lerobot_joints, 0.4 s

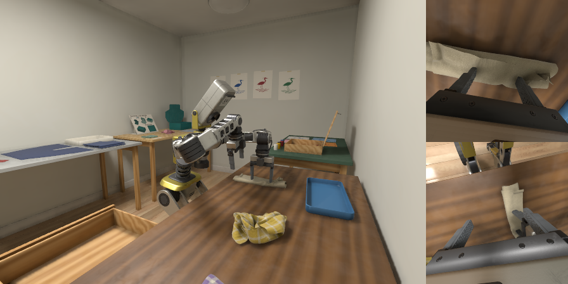R joints 103 50 -72 127 -64 92 -97, 308 -119 932, 1 25 -97, 2 97 25, 110. L joints 92 9 -84 90 92 -96 -8, 410 -33 831, 0 0 -100, 100 0 0, 86. Torso joints 239. Base. Camera 669 -1086 1203, -45 88 -17, 89 46 0
{"right_j1.pos": 102.7, "right_j2.pos": 50.1, "right_j3.pos": -71.9, "right_j4.pos": 126.9, "right_j5.pos": -64.3, "right_j6.pos": 92.5, "right_j7.pos": -96.7, "right_grip.pos": 100, "left_j1.pos": 92.2, "left_j2.pos": 8.7, "left_j3.pos": -83.8, "left_j4.pos": 89.8, "left_j5.pos": 92.2, "left_j6.pos": -96.3, "left_j7.pos": -8.4, "left_grip.pos": 78, "t1.pos": 238.9, "forward.pos": 0.0, "left.pos": 0.0, "turn_left.pos": 0.0}

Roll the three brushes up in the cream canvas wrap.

{"right_j1.pos": 103.4, "right_j2.pos": 46.1, "right_j3.pos": -73.3, "right_j4.pos": 127.2, "right_j5.pos": -65.4, "right_j6.pos": 93.1, "right_j7.pos": -93.4, "right_grip.pos": 87, "left_j1.pos": 94.6, "left_j2.pos": 8.5, "left_j3.pos": -81.3, "left_j4.pos": 88.6, "left_j5.pos": 94.7, "left_j6.pos": -99.0, "left_j7.pos": -8.4, "left_grip.pos": 81, "t1.pos": 238.8, "forward.pos": 0.0, "left.pos": 0.0, "turn_left.pos": 0.0}
